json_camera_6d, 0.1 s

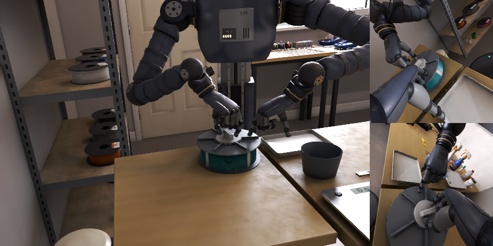R 132 27 1021, 7 93 36, 89 11 -44, 20, tips 15 24 124, 15 75 125, 6 44 73, -10 40 66, -21 39 59. L 268 34 1043, 2 93 36, 99 2 -11, 72, tips 15 12 123, 15 -107 123, 7 -43 74, -10 -40 66, -22 -39 60. Base. Camera 502, -6 -93 -37
{"right": {"position": [0.132, 0.027, 1.021], "rotation": [0.444, -0.350, 0.824, 0.893, 0.107, -0.436], "gripper": 0.020, "thumb": [0.015, 0.024, 0.124], "index": [0.015, 0.075, 0.125], "middle": [0.006, 0.044, 0.073], "ring": [-0.010, 0.040, 0.066], "little": [-0.021, 0.039, 0.059]}, "left": {"position": [0.268, 0.034, 1.043], "rotation": [0.107, -0.363, 0.925, 0.994, 0.018, -0.108], "gripper": 0.072, "thumb": [0.015, 0.012, 0.123], "index": [0.015, -0.107, 0.123], "middle": [0.007, -0.043, 0.074], "ring": [-0.010, -0.040, 0.066], "little": [-0.022, -0.039, 0.060]}, "base": [0.000, 0.000, 0.000]}

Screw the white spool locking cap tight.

{"right": {"position": [0.134, 0.028, 1.019], "rotation": [0.433, -0.352, 0.830, 0.899, 0.102, -0.426], "gripper": 0.016, "thumb": [0.015, 0.025, 0.124], "index": [0.015, 0.069, 0.126], "middle": [0.006, 0.044, 0.074], "ring": [-0.010, 0.040, 0.067], "little": [-0.021, 0.039, 0.060]}, "left": {"position": [0.269, 0.042, 1.046], "rotation": [0.107, -0.370, 0.923, 0.992, -0.020, -0.123], "gripper": 0.071, "thumb": [0.015, 0.013, 0.123], "index": [0.016, -0.103, 0.124], "middle": [0.007, -0.043, 0.074], "ring": [-0.010, -0.040, 0.066], "little": [-0.022, -0.039, 0.060]}, "base": [0.000, 0.000, 0.000]}
